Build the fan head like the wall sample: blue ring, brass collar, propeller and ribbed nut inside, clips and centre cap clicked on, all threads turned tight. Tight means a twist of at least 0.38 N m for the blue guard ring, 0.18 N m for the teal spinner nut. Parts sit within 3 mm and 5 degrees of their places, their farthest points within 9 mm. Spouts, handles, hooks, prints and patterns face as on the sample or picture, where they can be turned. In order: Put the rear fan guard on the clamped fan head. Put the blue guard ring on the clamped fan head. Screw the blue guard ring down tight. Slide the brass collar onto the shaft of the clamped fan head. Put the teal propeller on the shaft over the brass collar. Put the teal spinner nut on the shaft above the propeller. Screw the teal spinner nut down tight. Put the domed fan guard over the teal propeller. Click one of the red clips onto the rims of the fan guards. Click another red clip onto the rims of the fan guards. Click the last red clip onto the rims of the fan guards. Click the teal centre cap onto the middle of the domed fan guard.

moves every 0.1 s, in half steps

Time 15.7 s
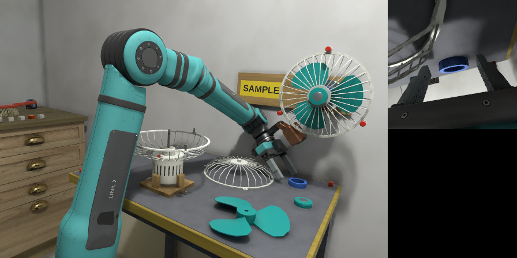C512 R585581459545569444577501563072

hold
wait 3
R504500491
R512502482
R520504468
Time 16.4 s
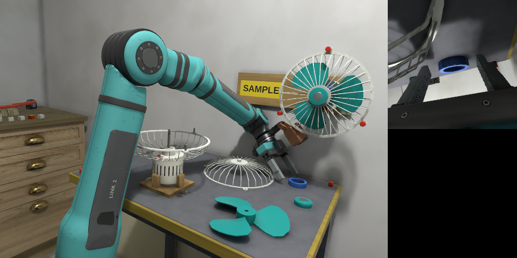C512 R586581458545570444578501563072

R528504459
R527504460
R522504467
R513502480
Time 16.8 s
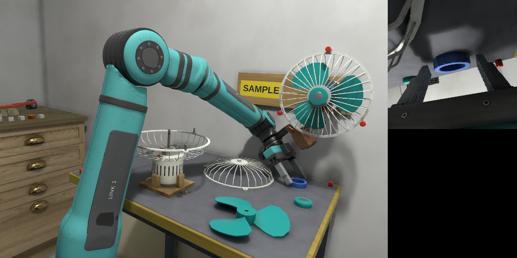C512 R590582452545570444578501563072

hold
hold
R498498499501500498460
R498498499501500498460
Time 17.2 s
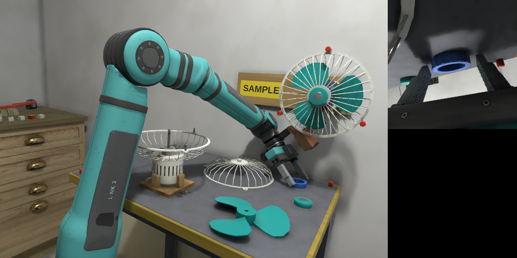C512 R591583450545570444578501563072

R498496499499500498460
hold
hold
R498498501
